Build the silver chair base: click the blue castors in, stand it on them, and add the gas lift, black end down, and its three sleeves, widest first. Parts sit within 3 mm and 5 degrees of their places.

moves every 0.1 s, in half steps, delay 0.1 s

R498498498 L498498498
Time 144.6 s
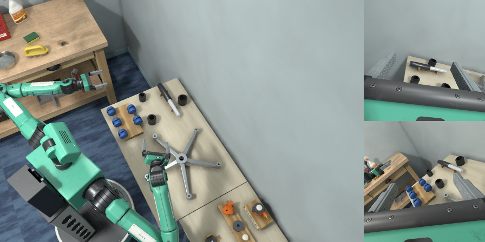C560 R478859427488522597595531504110e501901300 L395876541591507540541485410110e253874504

R498496498 L498494498
R498486498e500488500 L498486498e500490500
R498474498e500476500 L498476498e500476500
R498464498e500466500 L498464498e502466502
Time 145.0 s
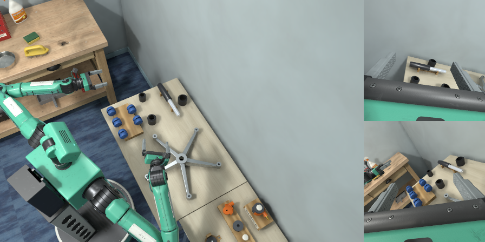C560 R478857427488522597595531504110e501899300 L395874541591507540541484410110e253873504

R498456498e500456498 L498456498e502462502
R500448498e502444496 L498446498e502460502
R498448498e502444498 L498448498e502462502
R498456498e502454500 L498456498e502462502
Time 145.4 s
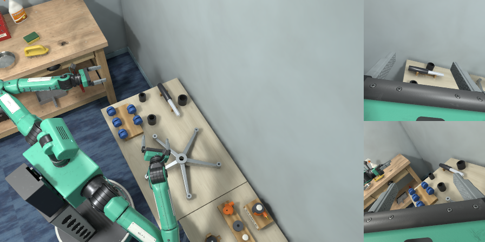C560 R478847427488522597595531504110e501889300 L395864541591507540541485410110e253865504

R498460498e500460500 L498460498e502462502
R500458498e500460500 L498458498e502462502
R498456498e500458500 L498456498e502462502
R498458498e500458500 L498458498e502462502
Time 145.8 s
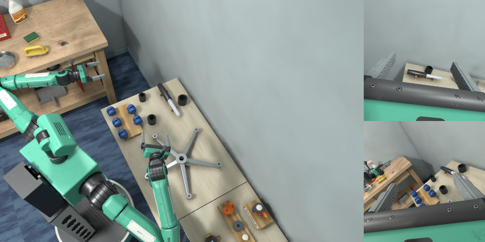C560 R478838427488522597595531504110e501880300 L395854541591507540541485410110e253856504

R498458498e500458500 L498458498e502462502
R498458498e500458500 L498458498e502462500
R498460498e500460500 L498458498e500460500
R498460498e500460500 L498458498e500460500
